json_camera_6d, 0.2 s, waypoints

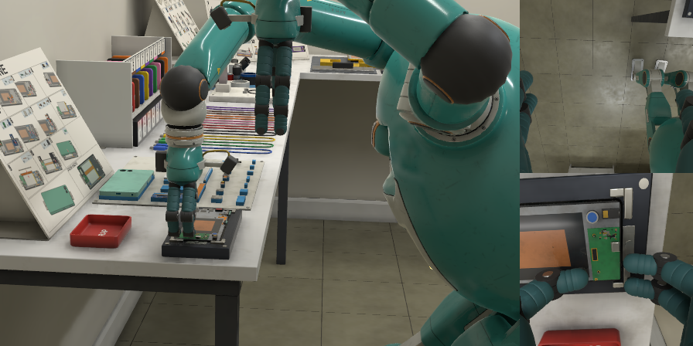R -119 96 1396, -1 97 26, -7 26 -96, 29, tips 0 -24 130, 12 22 131, -12 23 131. L 20 -80 1106, -2 96 26, 9 -26 96, 126, tips 0 75 145, 12 -74 147, -12 -74 147. Base. Camera 1251, 2 -96 -26
{"right": {"position": [-0.119, 0.096, 1.396], "rotation": [0.997, 0.029, -0.069, -0.074, 0.259, -0.963], "gripper": 0.029, "thumb": [0.000, -0.024, 0.130], "index": [0.012, 0.022, 0.131], "middle": [-0.012, 0.023, 0.131]}, "left": {"position": [0.020, -0.080, 1.106], "rotation": [-0.996, -0.043, 0.079, 0.088, -0.261, 0.961], "gripper": 0.126, "thumb": [0.000, 0.075, 0.145], "index": [0.012, -0.074, 0.147], "middle": [-0.012, -0.074, 0.147]}, "base": [0.000, 0.000, 0.000]}

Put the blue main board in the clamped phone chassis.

{"right": {"position": [-0.119, 0.094, 1.396], "rotation": [0.997, 0.029, -0.069, -0.074, 0.260, -0.963], "gripper": 0.029, "thumb": [0.000, -0.023, 0.130], "index": [0.012, 0.021, 0.131], "middle": [-0.012, 0.023, 0.130]}, "left": {"position": [0.019, -0.080, 1.106], "rotation": [-0.996, -0.043, 0.079, 0.088, -0.261, 0.961], "gripper": 0.126, "thumb": [0.000, 0.075, 0.145], "index": [0.012, -0.074, 0.147], "middle": [-0.012, -0.074, 0.147]}, "base": [0.000, 0.000, 0.000]}
